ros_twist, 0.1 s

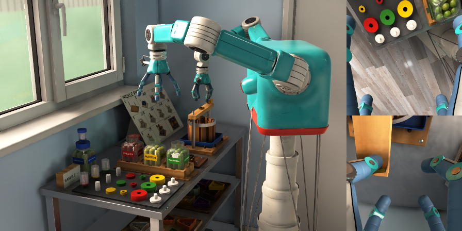R 310 -506 208, 0 -1 -100, 51 -86 1, 61, tips 0 -40 124, 34 0 123, 0 34 123, -34 0 123. L 479 105 369, 0 0 -100, 0 -100 0, 126, tips 0 73 123, 73 0 123, 0 -73 123, -73 0 123. Base. Camera 346 1711 732, 5 -96 -27, -100 -5 -1

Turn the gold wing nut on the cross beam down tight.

right_twist: {linear: {x: -0.041, y: -0.038, z: 0.000}, angular: {x: -0.01, y: 0.02, z: 0.11}}
right_gripper: {position: 0.053}
right_thumb: {thumb_x: 0.000, thumb_y: 0.013, thumb_z: 0.000}
right_index: {index_x: 0.000, index_y: 0.000, index_z: 0.000}
right_middle: {middle_x: 0.000, middle_y: 0.000, middle_z: 0.000}
right_ring: {ring_x: 0.000, ring_y: 0.000, ring_z: 0.000}
left_twist: {linear: {x: 0.003, y: 0.000, z: -0.001}, angular: {x: 0.00, y: 0.00, z: 0.00}}
left_gripper: {position: 0.126}
left_thumb: {thumb_x: 0.000, thumb_y: 0.000, thumb_z: 0.000}
left_index: {index_x: 0.000, index_y: 0.000, index_z: 0.000}
left_middle: {middle_x: 0.000, middle_y: 0.000, middle_z: 0.000}
left_ring: {ring_x: 0.000, ring_y: 0.000, ring_z: 0.000}
cmd_vel: {linear: {x: 0.000, y: 0.000}, angular: {z: 0.00}}
